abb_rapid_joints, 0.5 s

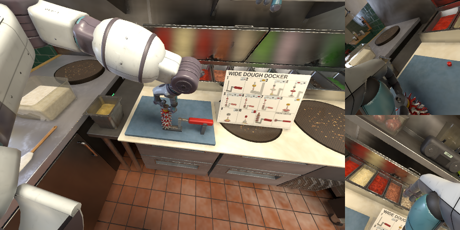R joints 111 35 -52 102 68 -112 54, 682 -125 1461, 0 0 -100, 100 0 0, 119, tips 21 -14 152, 30 130 154, 6 130 155. L joints 123 38 -114 126 76 -103 151, 559 159 1081, -1 0 -100, -41 -91 1, 14, tips 25 -33 134, 26 -80 135, 9 -54 92. Torso joints 527. Base. Head 14 48. Camera 155 19 1501, 65 17 -74, 25 -97 0
T_ROB_R: MoveAbsJ [111.4,35.1,-52.2,101.9,67.6,-111.7,54.1], vmax, fine, tool0;
T_ROB_R: g_MoveTo 119.0;
T_ROB_R: Set_thumb [21.3,-13.6,151.9];
T_ROB_R: Set_index [30.0,129.6,153.6];
T_ROB_R: Set_middle [5.7,130.3,154.5];
T_ROB_L: MoveAbsJ [123.4,37.5,-114.5,126.1,76.3,-103.4,151.3], vmax, fine, tool0;
T_ROB_L: g_MoveTo 13.9;
T_ROB_L: Set_thumb [24.6,-32.5,133.8];
T_ROB_L: Set_index [26.3,-79.6,135.5];
T_ROB_L: Set_middle [8.8,-54.0,92.5];
Set_torso [527.2];
Set_base [0.0,0.0,0.0];
Set_head [14.5,47.7];

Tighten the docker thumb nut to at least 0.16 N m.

T_ROB_R: MoveAbsJ [111.0,35.1,-52.4,102.1,67.5,-111.6,54.2], vmax, fine, tool0;
T_ROB_L: MoveAbsJ [126.2,45.2,-118.5,133.8,59.6,-88.9,123.2], vmax, fine, tool0;
T_ROB_L: g_MoveTo 0.0;
T_ROB_L: Set_thumb [24.8,-43.5,130.2];
T_ROB_L: Set_index [27.1,-70.8,131.7];
T_ROB_L: Set_middle [8.8,-53.5,85.7];
Set_torso [529.0];
Set_base [0.0,-0.1,0.0];
Set_head [14.4,47.6];
